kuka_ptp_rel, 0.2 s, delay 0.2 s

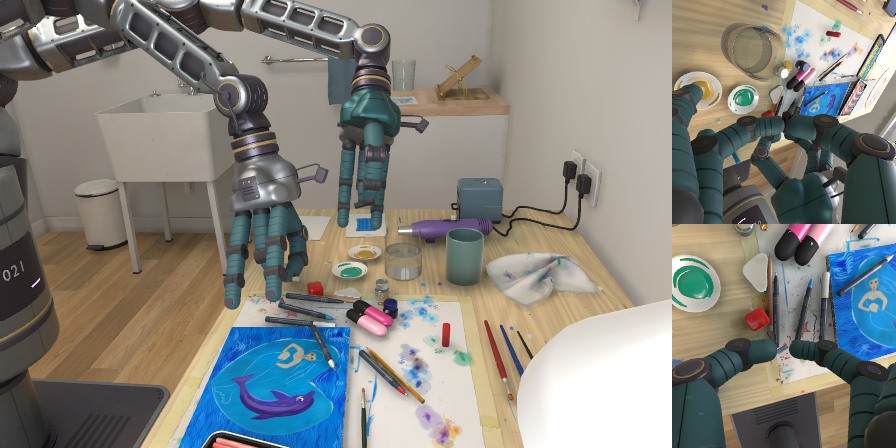R joints -61 83 -68 94 52 41 83, 761 -23 49, 24 -24 -94, -14 -97 21, 15, tips 0 -24 208, 37 164 207, 0 19 210, -37 164 206. L joints 16 64 24 50 -4 70 99, 900 93 160, 0 -61 -79, 21 -77 60, 3, tips 0 20 209, 37 -124 232, 0 -12 210, -37 -124 232. Torso joints 21. Camera 971 -868 514, -13 91 -38, 99 12 -4

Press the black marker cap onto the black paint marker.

R: PTP_REL {A1 0.36, A2 0.94, A3 0.40, A4 -0.64, A5 0.19, A6 -0.13, A7 0.97}
R: GRIP(13.6)
R: SET_thumb({thumb_x 0.0, thumb_y 2.1, thumb_z -0.6})
R: SET_index({index_x 0.0, index_y 1.2, index_z -0.8})
L: GRIP(0.0)
